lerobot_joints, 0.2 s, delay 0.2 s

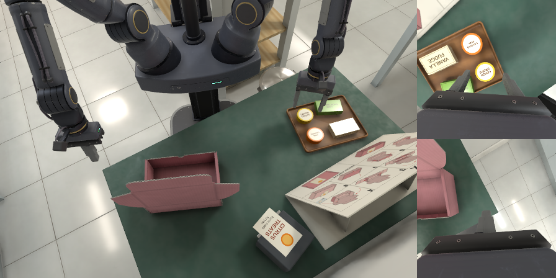R joints 25 19 7 113 -34 30 7, 442 -345 163, 26 -1 -97, -3 -100 0, 0. L joints 57 21 16 132 -40 10 -29, 311 361 78, 24 -10 -96, -37 -93 0, 75. Torso joints 565. Base. Camera 835 21 886, -48 -2 -87, 11 99 -8
{"right_j1.pos": 24.7, "right_j2.pos": 19.5, "right_j3.pos": 6.8, "right_j4.pos": 113.3, "right_j5.pos": -33.8, "right_j6.pos": 30.2, "right_j7.pos": 7.2, "right_grip.pos": 0, "left_j1.pos": 56.9, "left_j2.pos": 21.2, "left_j3.pos": 16.4, "left_j4.pos": 131.6, "left_j5.pos": -39.8, "left_j6.pos": 10.2, "left_j7.pos": -28.5, "left_grip.pos": 68, "t1.pos": 565.3, "forward.pos": 0.0, "left.pos": 0.0, "turn_left.pos": 0.0}

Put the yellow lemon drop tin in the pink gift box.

{"right_j1.pos": 24.7, "right_j2.pos": 19.5, "right_j3.pos": 6.8, "right_j4.pos": 113.3, "right_j5.pos": -33.8, "right_j6.pos": 30.2, "right_j7.pos": 7.2, "right_grip.pos": 0, "left_j1.pos": 53.8, "left_j2.pos": 23.6, "left_j3.pos": 12.1, "left_j4.pos": 131.2, "left_j5.pos": -42.0, "left_j6.pos": 7.7, "left_j7.pos": -26.9, "left_grip.pos": 66, "t1.pos": 565.3, "forward.pos": 0.1, "left.pos": 0.1, "turn_left.pos": 0.0}
